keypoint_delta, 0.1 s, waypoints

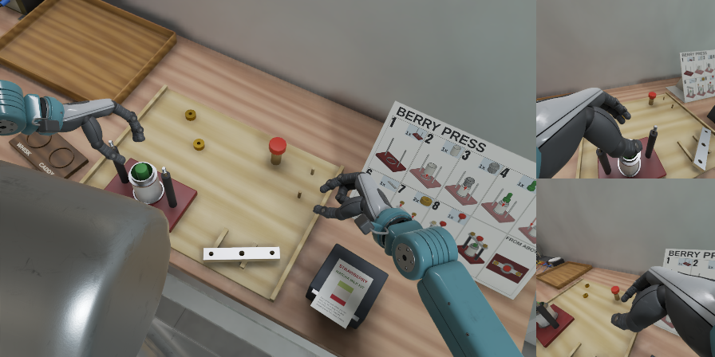R 137 735 402, -71 67 23, 31 0 95, 15, tips 15 25 125, 15 68 126, 7 44 74. L -224 750 512, 56 78 -28, -43 -2 -90, 42, tips 15 -17 124, 21 -74 125, 4 -75 125. Camera 960, 4 86 51, 100 -5 0

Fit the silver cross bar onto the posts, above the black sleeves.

R500500499499500498503500507t500500500i500500500m499500500 L544485463499509516485511512t500499500m500500500
